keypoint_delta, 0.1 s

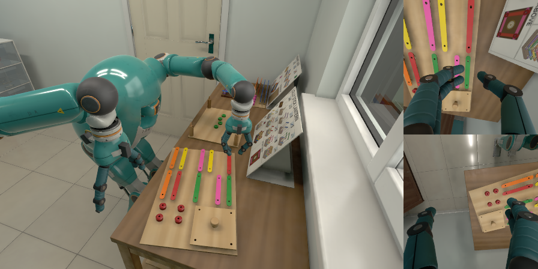R -191 415 379, 0 100 0, 36 0 93, 126, tips 0 -75 146, 12 74 147, -12 74 147. L 138 511 635, 0 100 -1, 100 0 -9, 24, tips 0 21 146, 12 -20 147, -12 -20 147. Base. Camera 666, 2 57 82, 100 -3 0

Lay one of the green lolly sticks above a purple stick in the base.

R500501500 L497524493495499500504499499t500500500i500500500m500500500 B500500500
